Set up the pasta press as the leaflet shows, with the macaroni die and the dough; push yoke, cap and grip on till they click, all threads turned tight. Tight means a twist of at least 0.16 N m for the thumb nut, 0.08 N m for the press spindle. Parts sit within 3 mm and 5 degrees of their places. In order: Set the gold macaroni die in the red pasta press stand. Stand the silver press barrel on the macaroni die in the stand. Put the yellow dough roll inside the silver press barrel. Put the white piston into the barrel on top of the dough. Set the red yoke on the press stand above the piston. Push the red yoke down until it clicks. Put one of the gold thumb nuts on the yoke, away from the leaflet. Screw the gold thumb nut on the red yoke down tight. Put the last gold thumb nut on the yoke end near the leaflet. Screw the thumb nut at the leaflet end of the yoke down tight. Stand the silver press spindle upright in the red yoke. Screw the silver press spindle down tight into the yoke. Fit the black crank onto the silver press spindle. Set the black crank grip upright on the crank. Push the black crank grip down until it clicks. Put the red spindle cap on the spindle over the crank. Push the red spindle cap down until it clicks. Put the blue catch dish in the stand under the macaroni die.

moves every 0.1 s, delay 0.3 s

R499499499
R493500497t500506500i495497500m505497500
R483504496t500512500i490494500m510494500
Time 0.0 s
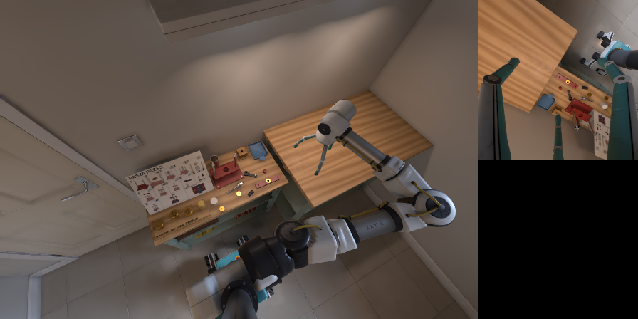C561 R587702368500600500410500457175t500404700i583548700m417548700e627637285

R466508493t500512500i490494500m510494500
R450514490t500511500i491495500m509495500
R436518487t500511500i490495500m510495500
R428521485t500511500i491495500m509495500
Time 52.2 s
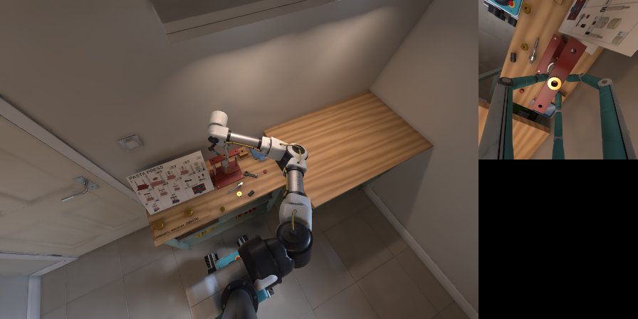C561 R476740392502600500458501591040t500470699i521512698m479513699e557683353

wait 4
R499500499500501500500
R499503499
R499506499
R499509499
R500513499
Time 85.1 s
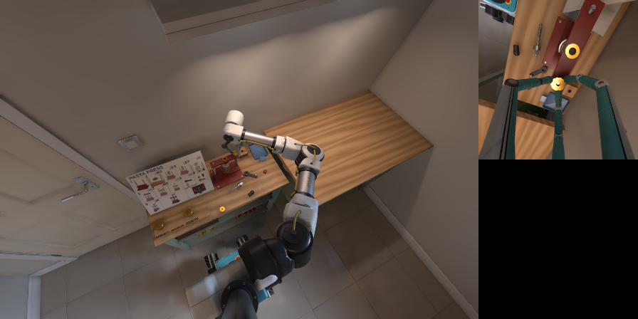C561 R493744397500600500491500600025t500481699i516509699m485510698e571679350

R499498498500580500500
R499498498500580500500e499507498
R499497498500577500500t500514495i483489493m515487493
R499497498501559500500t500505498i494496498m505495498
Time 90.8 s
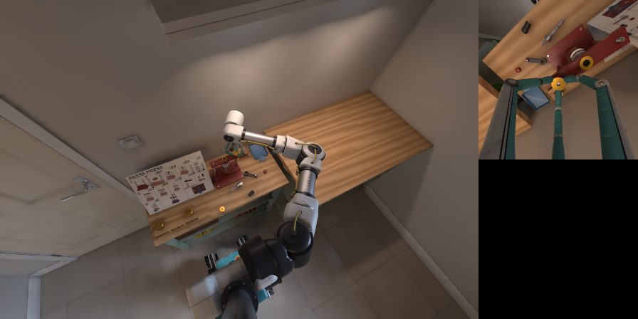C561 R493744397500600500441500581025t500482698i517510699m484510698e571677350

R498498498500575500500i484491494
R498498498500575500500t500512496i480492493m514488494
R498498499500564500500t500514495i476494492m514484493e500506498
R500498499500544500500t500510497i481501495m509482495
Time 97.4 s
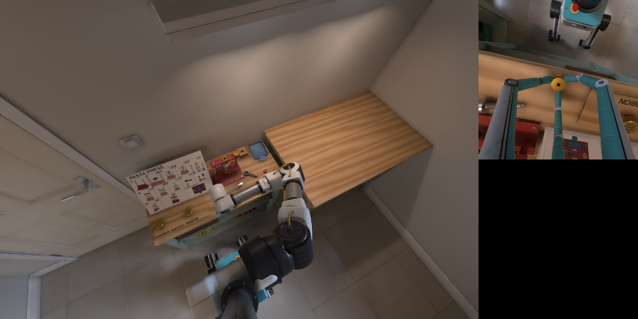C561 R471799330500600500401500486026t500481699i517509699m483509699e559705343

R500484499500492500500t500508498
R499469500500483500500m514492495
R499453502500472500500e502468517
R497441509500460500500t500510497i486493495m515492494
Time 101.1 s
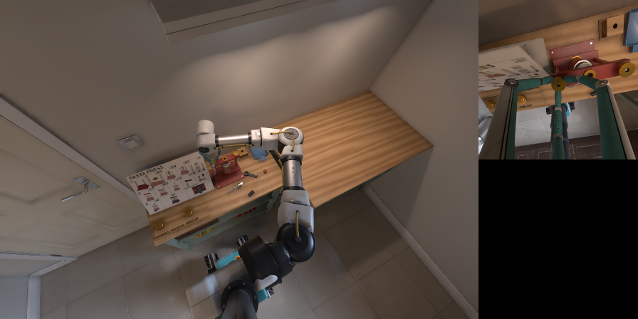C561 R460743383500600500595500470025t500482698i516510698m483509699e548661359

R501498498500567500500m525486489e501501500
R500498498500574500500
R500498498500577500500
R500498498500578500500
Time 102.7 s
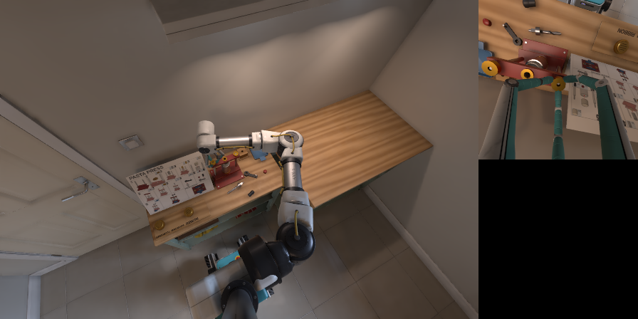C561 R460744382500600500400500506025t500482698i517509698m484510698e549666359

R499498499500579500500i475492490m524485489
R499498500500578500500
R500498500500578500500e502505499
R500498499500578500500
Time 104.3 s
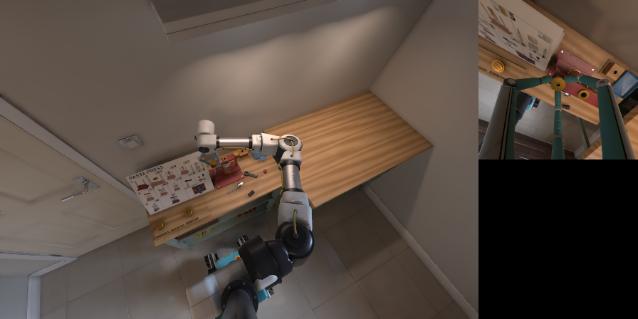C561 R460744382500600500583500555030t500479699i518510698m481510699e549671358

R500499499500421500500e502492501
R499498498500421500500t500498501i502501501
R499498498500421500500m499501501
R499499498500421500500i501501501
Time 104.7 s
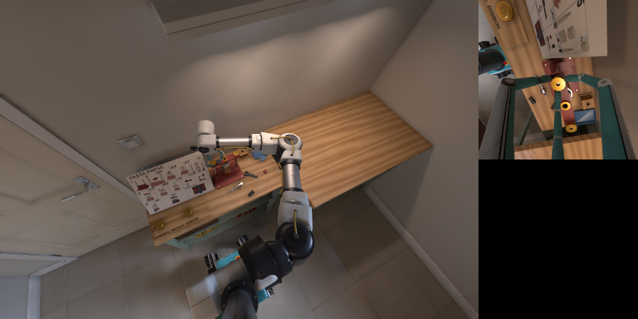C561 R461744383500600500513500599037t500475699i521512699m478512699e549669358

R500499498500421500500e500494501
R500499499500421500500
R500498499500421500500
R499499499500421500500e500493501
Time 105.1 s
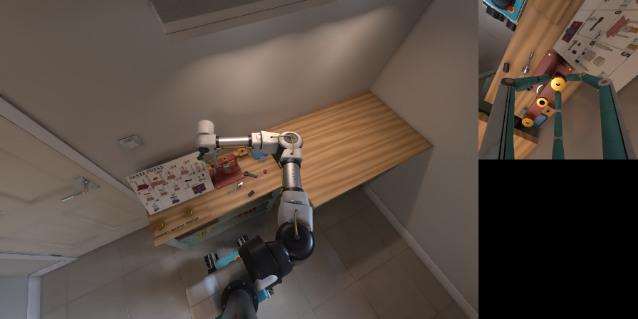C561 R460744382500600500432500573041t500474700i523513700m477513700e549667359

R499499498500421500500
R499499498500421500500
R499498498500421500500
R500499498500421500500e502495500
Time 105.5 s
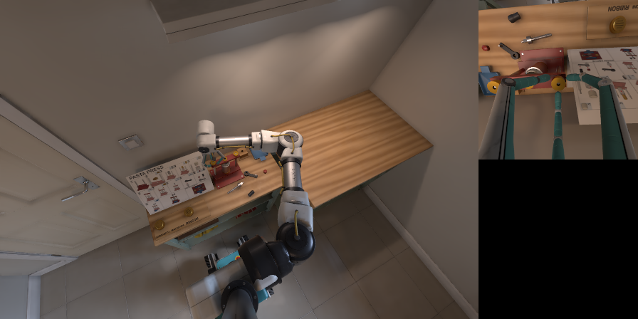C561 R460744383500600500400500494041t500474700i523513700m477513700e549665359

R500499499500421500500
R500499499500421500500
R500498499500421500500
R499498499500420500500e502495500
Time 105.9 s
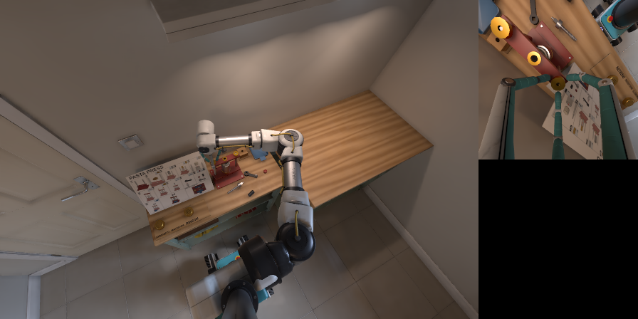C561 R460743382500600500441500419041t500474700i523513700m477513700e549663359

R499498499500420500500
R499499498500421500500
R500499498500421500500e502495500
R500499498500425501500t500504500i497498500m503498500
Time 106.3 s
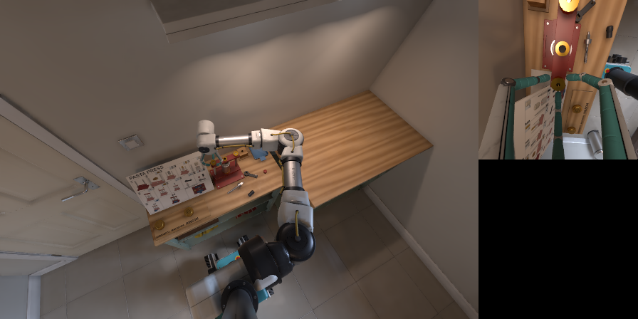C561 R460743383500600500525500403041t500474700i523513700m477513700e549662359

R500498499500443501500t500509500i493496500m508496500
R499499498500465500500t500502499i498499499m503499499
Rt500507498i491495497m510495497
Rt500513495i484491494m516491494
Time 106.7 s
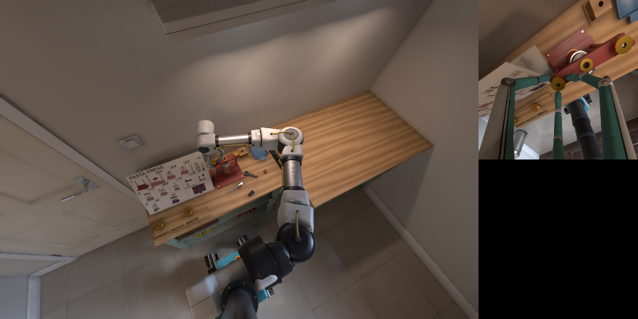C561 R460744382500600500589500455037t500476700i521512700m478512700e549661359

Rt500512497i486492496m514492496
R500498499t500512497i485491495m515491495
Rt500513496i483490494m517491494
Rt500514496
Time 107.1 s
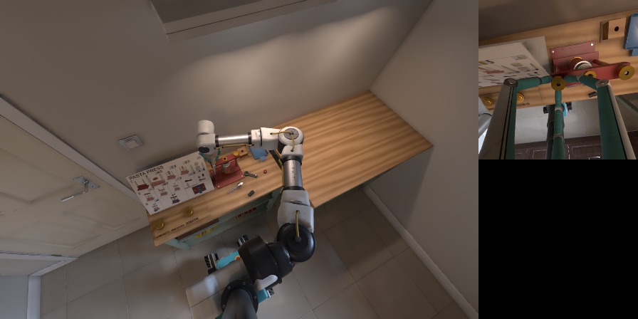C561 R460744382500600499597500475026t500481698i517510698m484509699e549661359

Ri482489493m518491493
Rm518490493
Rt500515495i481489493m519490493
R501498499
Ri480488492m520490492
Rt500517495i479488492m522489492
Rt500519493i477486490m524487490
Ri476486490
hold
R500498499500513500500t500519494m524488490
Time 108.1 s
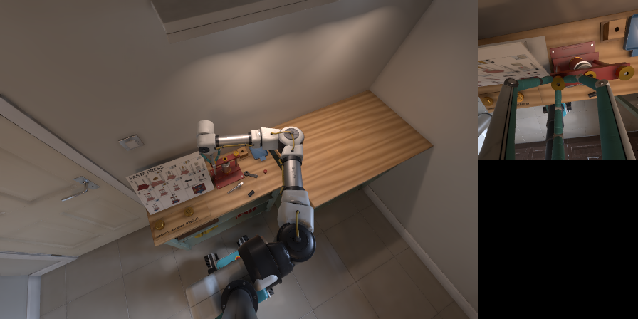C561 R461744382500600499597500475025t500481699i516509698m484509699e549661359

R500498499500536500500
R501498499501558500500e501501500
R501498499501572500500
R501498499500577500500
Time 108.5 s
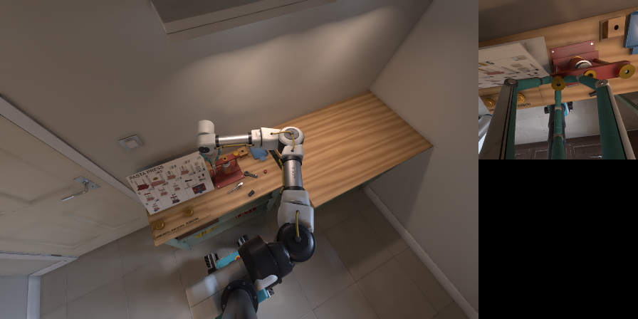C561 R461744382500600499593500463025t500481698i516510698m484509699e549661359

R501498499500579500500
R501498499500580500500e500503500
R501498499500580500500
R500498498500580500500
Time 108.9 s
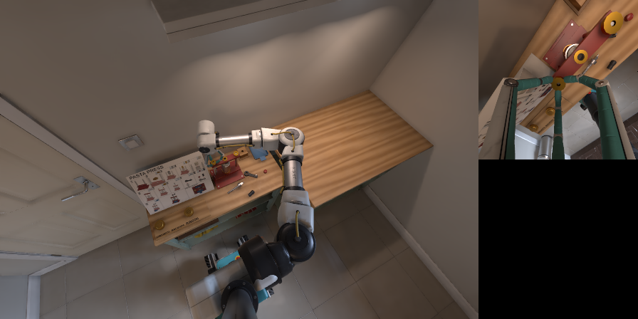C561 R461743382500600500537500407025t500481698i516510698m484509699e550662359

R500498498500580500500
R500498498500579499500e500505499
R500498498500579499500
R500498498500579500500
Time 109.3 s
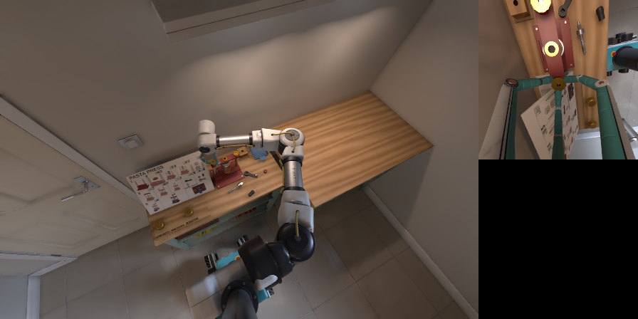C561 R461743382499600500452500413025t500482698i516510698m484509699e550663359

R500498498500579500500e499503500
R500498498500579500500
R499498498500579500500
R499498498500579500500
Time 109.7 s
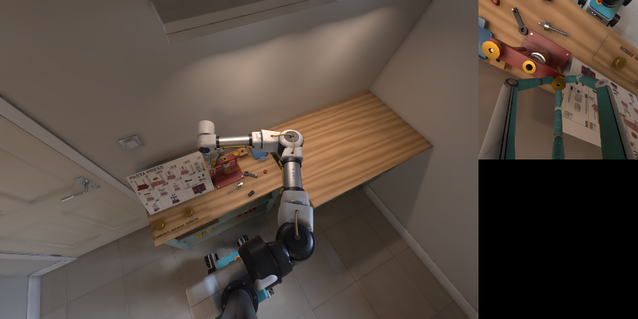C561 R461744382500600500402500481025t500482698i517510698m484510699e550666359

R499498499500579500500e501506499
R499498499500580500500t500517494i475485489m525488490
R499498499500580500500
R499498499500579500500e501505499
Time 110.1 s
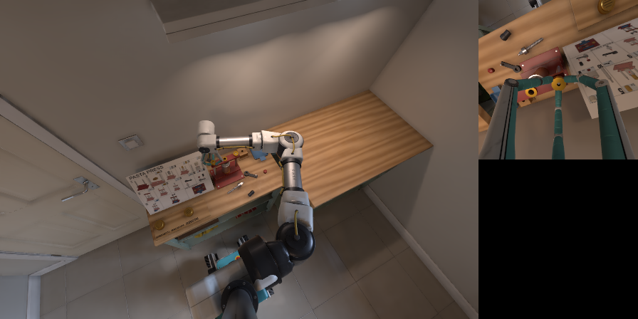C561 R461744382500600500423500564025t500482698i517510699m485509699e549667358

R499498499500579500500t500518494i474487489m523489490
R499498499500579500500
R499498499500579500500e501505499
R499498499500579500500
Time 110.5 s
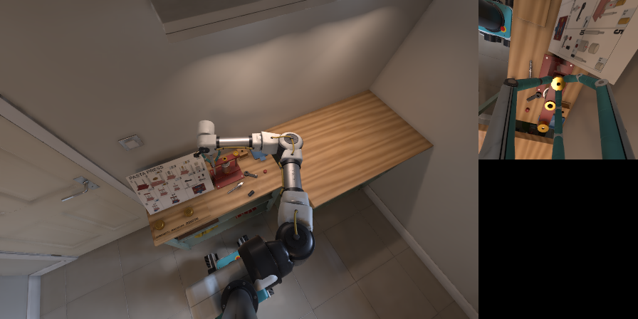C561 R461744382500600500500500600025t500481698i517509698m485509698e549669358

R499498500500580499500
R499498500500568499500t500509498i487493496m512494496
R500498500500546500500t500499500i500499500m501500500
R500498499501511500500i501500500m499500500e502499500
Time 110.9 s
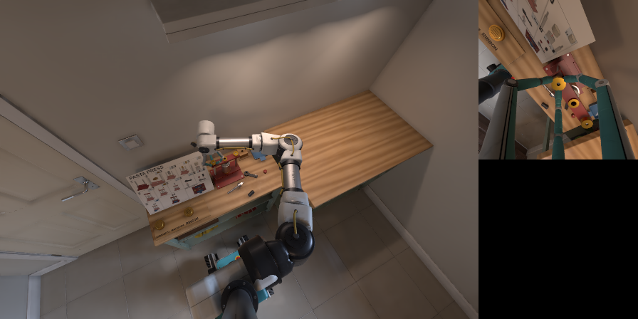C561 R460744382500600499577500564025t500481698i517509698m485509698e549671358

R500498499501474500500t500499500i502501500m499500500
R500498498500446500500t500499500i502502500
R500499499500430500500t500498500i502502500m499501500e502493501
R500499499500424500500t500497500i503502500m499502499
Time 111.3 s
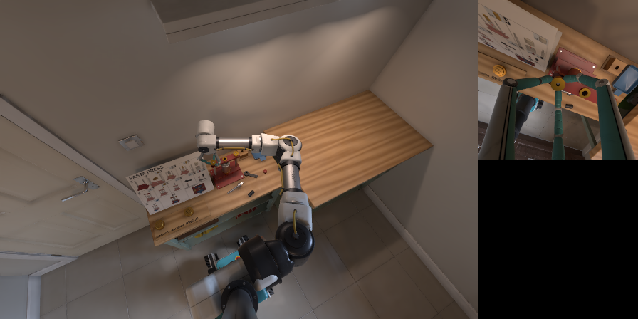C561 R460744383500600500591500541029t500478699i518510699m482510699e549672358

R500499499500422500500t500499500i502501500
R499499498500421500500t500498500i502501500m497502500e501493501
R499499498500421500500m497502501
R500499498500421500500t500498501i502501501
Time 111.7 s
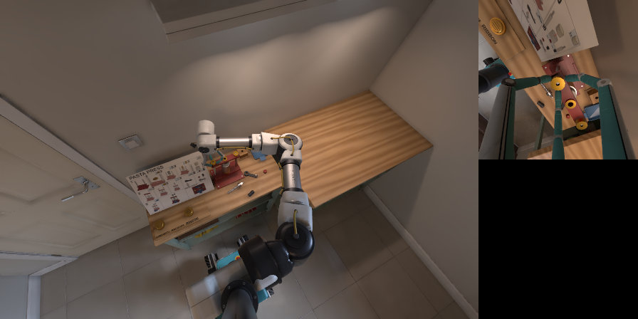C561 R461744383500600500534500594035t500476699i521512699m481512698e549670358

R500499498500421500500t500498501m498501501e501493501
R500499498500421500500m499500500
R500498499500421500500
R499498499500421500500
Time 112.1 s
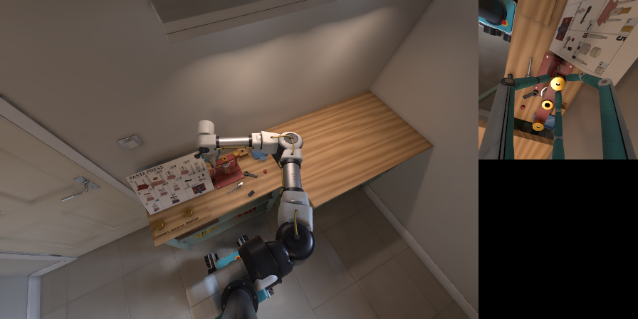C561 R461744383500600500450500586040t500474700i523513700m478513699e549668358

R499499499500421500500e499493501
R499499498500421500500
R500499498501421500500
R500498498501420500500
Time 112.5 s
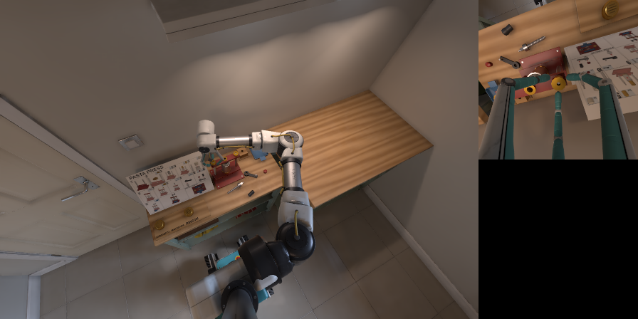C561 R461744383500600500401500516041t500473700i524513700m477513699e549666359

R500499499500420500500
R499499499500421500500e499493501
R499499499500421500500
R499498498500421500500
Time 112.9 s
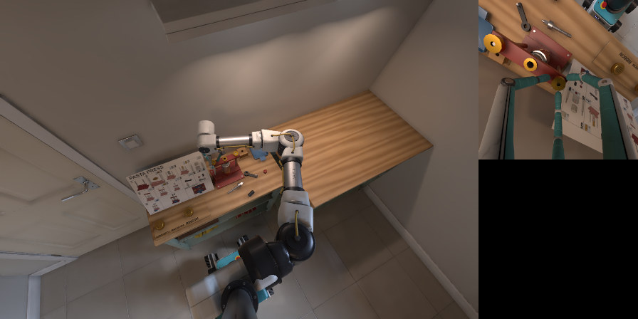C561 R461744383500600500425500434041t500473700i524513700m477513699e549664359

R500498498500421500500
R500499498500421500500
R500499499500421500500e501496500
R500499499501421500500
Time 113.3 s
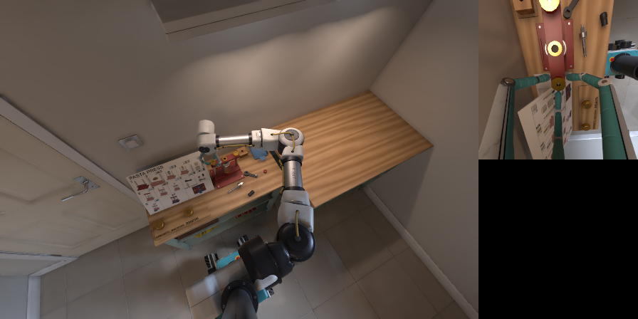C561 R460743383500600500503500400041t500473700i524513700m477513699e549662359

R499498499501421500500
R499499498500433500500t500506500i494497500m505497500
R499499498500454500500t500512500i490495500m509495500
R499499498500475500500t500503500i498499500m501499500
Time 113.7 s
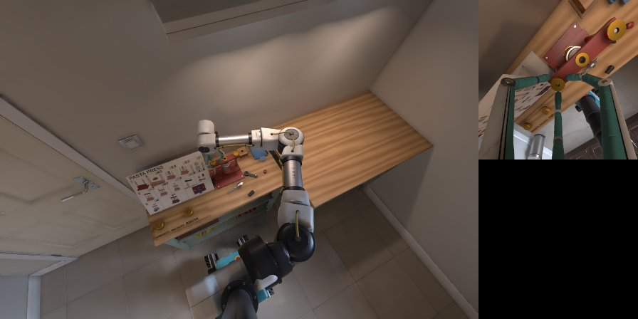C561 R461744383500600500579500439041t500473700i524513700m477513699e549662359

Rt500505498i493496498m507496498
Rt500512495i485491494m517491494
Rt500520492i475486489m525486489
R500498499t500513496i484490493m516491494
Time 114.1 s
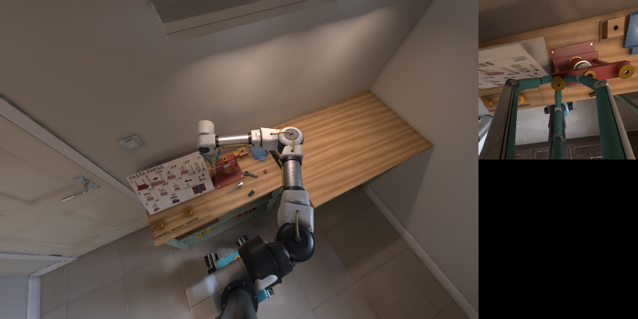C561 R460744382500600500597500475029t500479700i518510700m481510699e549662359

Rm516492494
R500498499500504500500e501498500
R500498499500525500500e501498500
R500498499500548500500
R500498499500566500500t500514495i481490492m518491493
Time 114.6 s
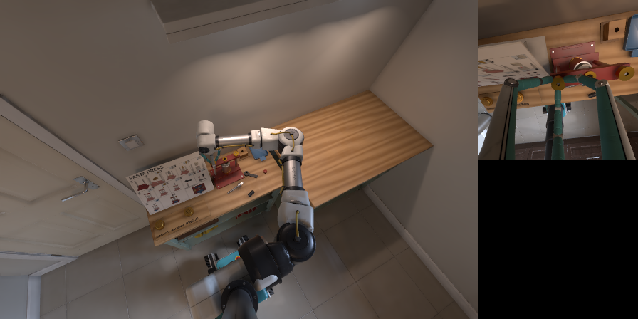C561 R461744382500600500597500475025t500481699i516509699m483509699e549661359

R500498499500575500500t500512496i483491493m515492494e501502500
R500498499500578500500t500513496i482490493m517491494
R500498499500579500500t500515495i480489492m520489492
R500498499500579500500t500511497i484491494m516491494
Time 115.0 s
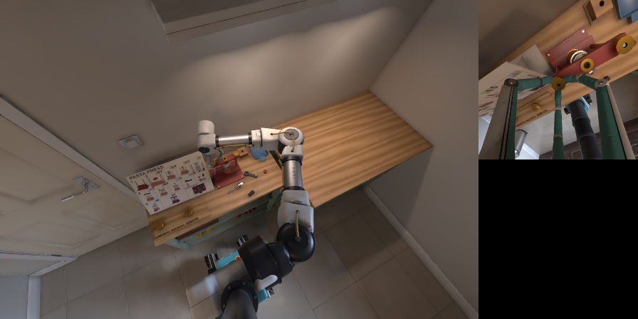C561 R461744382500600499565500424025t500481698i516509699m483509699e549662359

R500498498500579500500
R500498498500579499500e501504499
R500498498500579499500i483491494
R500498499500579499500
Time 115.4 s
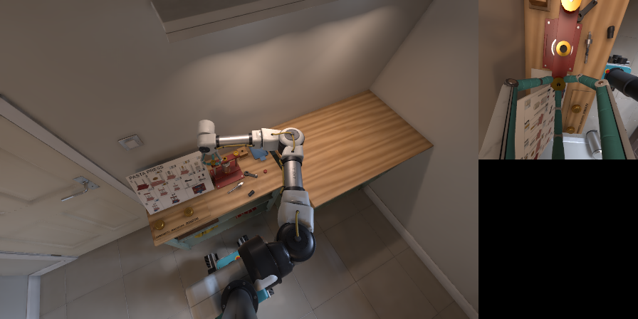C561 R461743382499600500483499402025t500481698i517509699m483509699e550663359

R500498498500579500500e500503500
R500498498500579500500
R500498498500579500500
R500498499500580500500
